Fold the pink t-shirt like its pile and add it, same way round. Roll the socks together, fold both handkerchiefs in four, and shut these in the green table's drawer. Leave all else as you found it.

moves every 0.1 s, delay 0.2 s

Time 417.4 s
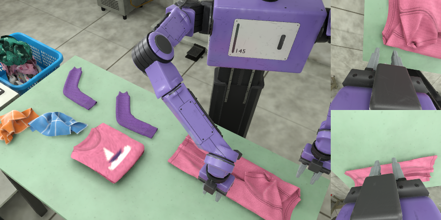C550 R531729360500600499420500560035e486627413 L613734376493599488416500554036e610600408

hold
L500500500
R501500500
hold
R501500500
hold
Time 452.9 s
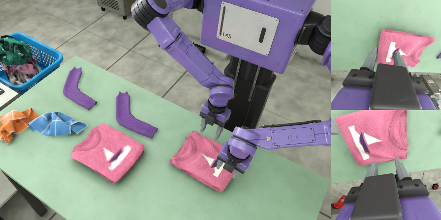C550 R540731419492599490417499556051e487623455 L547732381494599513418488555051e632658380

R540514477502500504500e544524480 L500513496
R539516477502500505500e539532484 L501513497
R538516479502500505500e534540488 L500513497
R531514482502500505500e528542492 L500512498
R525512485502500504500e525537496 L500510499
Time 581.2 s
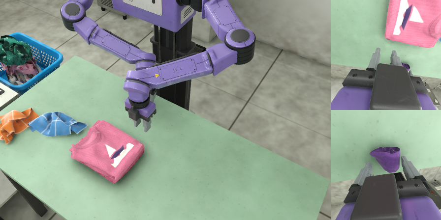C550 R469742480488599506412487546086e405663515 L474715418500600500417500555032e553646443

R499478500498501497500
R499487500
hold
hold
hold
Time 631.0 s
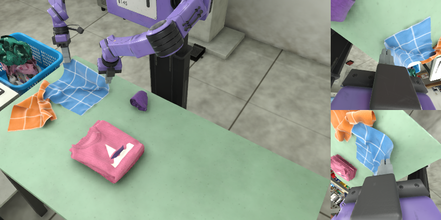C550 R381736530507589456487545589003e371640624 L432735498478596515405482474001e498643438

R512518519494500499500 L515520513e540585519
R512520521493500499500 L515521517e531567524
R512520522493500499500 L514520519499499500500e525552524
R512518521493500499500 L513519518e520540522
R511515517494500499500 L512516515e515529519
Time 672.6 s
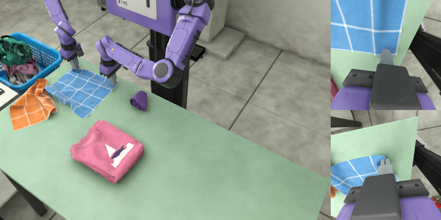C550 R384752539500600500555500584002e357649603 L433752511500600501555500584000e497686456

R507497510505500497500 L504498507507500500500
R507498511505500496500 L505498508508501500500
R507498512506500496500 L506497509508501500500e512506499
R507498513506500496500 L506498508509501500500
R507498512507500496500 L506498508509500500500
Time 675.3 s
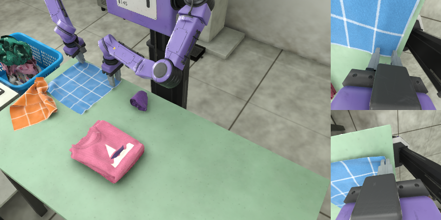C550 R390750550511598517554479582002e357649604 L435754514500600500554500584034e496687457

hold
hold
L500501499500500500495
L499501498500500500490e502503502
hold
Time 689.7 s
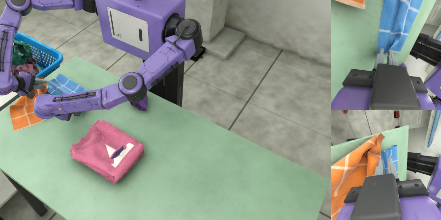C550 R354745504542564564535423554014e348660534 L402751470535574557542433561014e464695449

R496492495498500502500 L495497492495500504500
R497490496495500503500 L497493493494500505500
R498487498492500505500 L498487495493500505500
R499486498490500506503 L499483495492500505503
R499486499489500507500e494487527 L499482496493500504500
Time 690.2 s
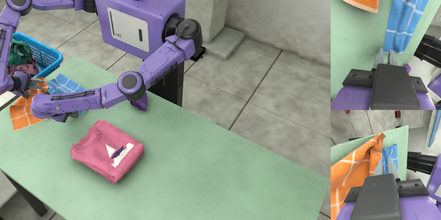C550 R352742501541567562537426557017e348657536 L399750466530580552546440566017e466694446

R499488499490500507500 L499483497494499504500
R499492499
L500495500498500501500
L500499500
R500500500500500500500
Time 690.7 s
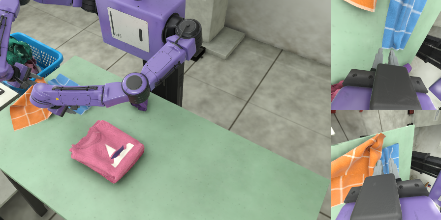C550 R352737501534579552543438566020e347653545 L399743464525586544549450571020e469690442

L500500500
hold
hold
R501495500e499496501 L500495500e501497500
R500487500e499488501 L500487500e501489500
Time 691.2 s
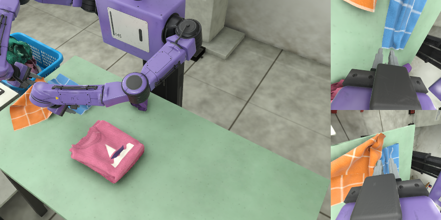C550 R352737501534579552543438566020e346653545 L399743464525586543549450571020e469690442

R500477500e500479501 L500477500e501480499
R500472500e500475501 L501472500e501475498
R501472500e500474501 L501472500e501475499
R501474500e500475500 L500474500e500475500
R500479500e500477499 L500479500e500478501
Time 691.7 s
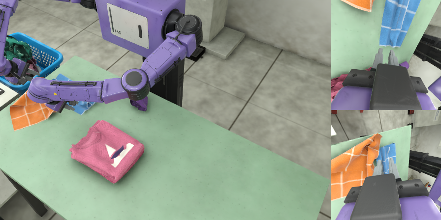C550 R352728501534579552543439566020e347644545 L399735464525586544549450571020e469682441

R500487500e499483498 L500487500e500483501
hold
hold
R500500500
hold
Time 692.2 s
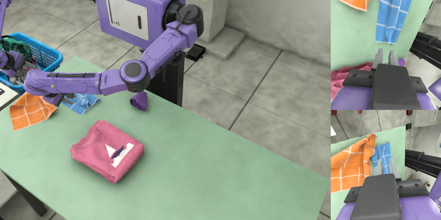C550 R352722501534579552543438566020e346638545 L399728464525586544549450571020e469676442

hold
R503502503498500501497 L501501504498500501500
R506506506495500503500 L503503509496500502496
R510509510493499504500 L505505514494500504500
R512511512491499505497 L506506517493500504500
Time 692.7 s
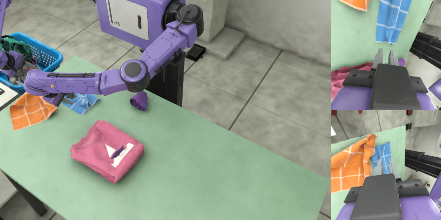C550 R352722501533580551543439567017e346638547 L399728465525587543549451572018e470676441

R514513514489499506500 L507507519492500505500
R515514514488499507500 L508509521491499505496e512508494
R516516516487498507500e496511540 L508509523490499506500e510509495
R517516516487498508496e498515541 L508510524490500506500e508508497
R518517517487498508500 L508509524489500506500e505505498
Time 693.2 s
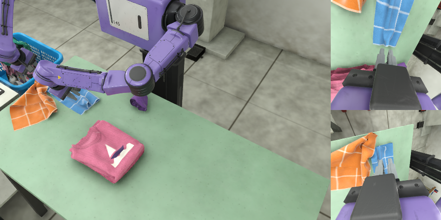C550 R358728507525589538547455576014e344639562 L402732473518593531552464578012e475679438

R518517516487499508500 L509510525489500506497
R518517516487499507500 L508509524489500506500
R517516515487498507500 L508509523490500506500
R516514514488498507500 L507508521491500505500
R514513513489499506496 L507508519492500504500e497503504
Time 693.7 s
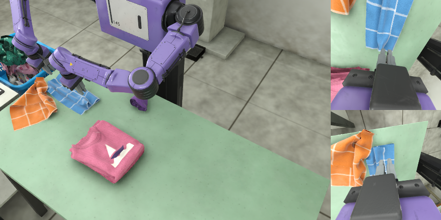C550 R366736514512597519549477584010e345648581 L405736484509599515554483582007e476680438

R511511511491499505500 L506507516493500504500
R509509509493499504500 L505506513495500503503
R506505505 L503503508497500502503
L501501503499500501496
hold
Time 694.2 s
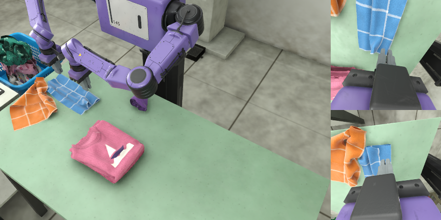C550 R371741520504600505549494587002e350658594 L408739491502600504555496584010e474680439

hold
R500500500
hold
hold
R502504498499501501500 L502505499499500500500
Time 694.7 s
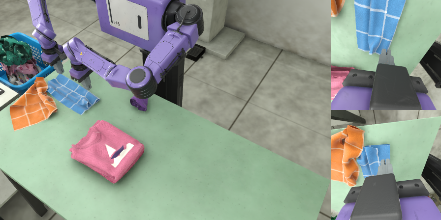C550 R372741520503600504549495587002e350659594 L408740492501600503555496584002e475680439

R504508497 L504510497
R505512496498501502500 L507515496498500501500
R506514495498502502500 L508517495e509510498
R506516495497502501500 L508519496499500501500e510513499
R506516495497502501500 L507519496499500501500e509512500
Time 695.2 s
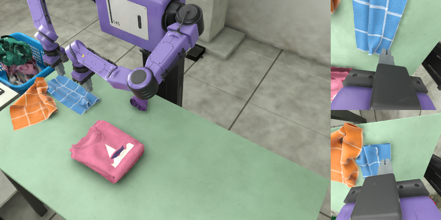C550 R373745519501600502550497586002e348656590 L410744490501600501555498584002e476682439

R504515496 L505518497e506510501
R503513497 L503515498499500501500e504508501
R501512498 L502513499e503507502
R500510499 L501511499e502506502
R500509500 L500509500
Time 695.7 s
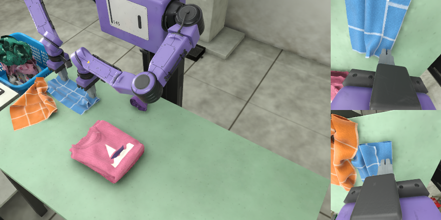C550 R375752517500600500552500585002e346653582 L412752489500600500555500584002e479687439

R500507500 L500507500
L500504500
hold
hold
hold
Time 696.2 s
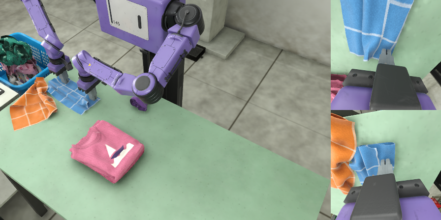C550 R375755517500600500552500586002e345653580 L412755489500600500555500584002e480688439

hold
R500501500
R500501500500500500507 L500501500500500500507
hold
R500501500500500501497
hold
R500500500500500500506
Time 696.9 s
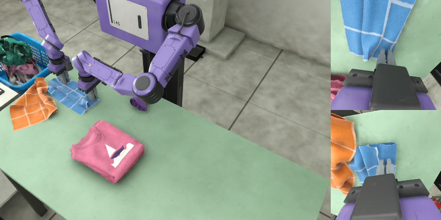C550 R375755517500600500552500585003e345653580 L412755489500600500555500584008e480688439

hold
hold
hold
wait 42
R500501500500500500508 L500501500500500500508
L499501499
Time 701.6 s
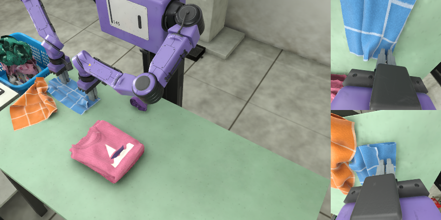C550 R375755517500600500552500585008e345653580 L412755489500600500555500584008e480688439

R499500499500500500515 L499501498500500500510
R498500498 L498501497
R498500497500500500508 L498501497500500500508
R498501496 L497501496
R497501495500500500508 L497501495500500500509
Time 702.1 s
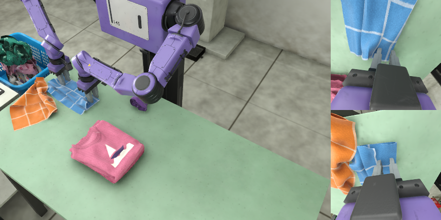C550 R374755516500600500552500585031e345653579 L412755488500600500555500584033e479688439

R496500495 L496501494
R496500494500500500508 L496501494500500500509
R496500494 L495501494
R497501494500500500508 L495501494501500500508
R496500494 L495501494e501503501
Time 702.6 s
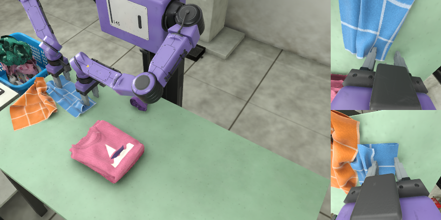C550 R373755514500600500552500585047e344652577 L410755486500600499555501584051e479687439

R496500494500500500507 L496501494500500500509e501503501
R496500494 L496501493500500500500e501502501
R496501494500500500508 L495501493500500500509e500501501
R496500494 L495501493
R496500494500500500508 L496501494500500500509
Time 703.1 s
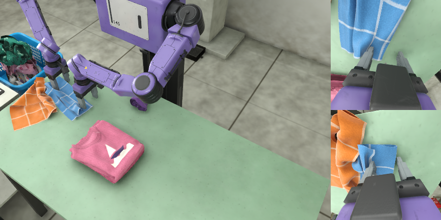C550 R371755511500600500552500585070e344651574 L408755483500600500555500584077e479688440

R497500494 L496501494
R497501494500500500508 L496501495501500500508
R497500495 L496501495
R497500496 L497501496
L498501497500500500500
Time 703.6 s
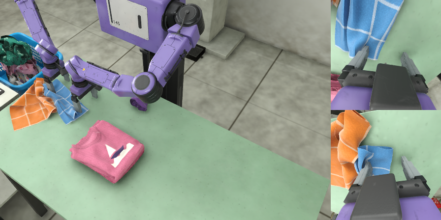C550 R370755509500600500552500585085e343650571 L406755481500600500555500584094e479688440

hold
hold
hold
R500500500501500499500 L500500501501500499500
R500500500502500499500 L501500501502500499500
R500500500502500499500 L501500502503500498500
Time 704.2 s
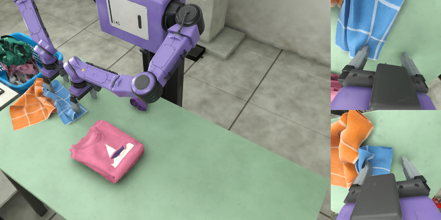C550 R369755508500600500552500585086e343650571 L406755480500600500555500584094e479687440

R501500501502500499500 L502500503
R501500502 L503500504502500499500
R502500503 L504501506
R503501505 L505501508
R504501506 L507501510e502504501
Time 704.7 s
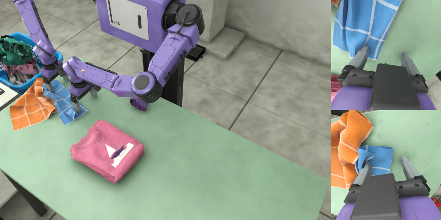C550 R369755509501600502552498585086e343649570 L406754481501600502555498584094e479687440

R504501507e501504508 L508501512e502505501
R504500508e501504509 L509501513
R505500508501500499500e501505509 L509501514
R505501509 L510501515
R505501509 L510501515
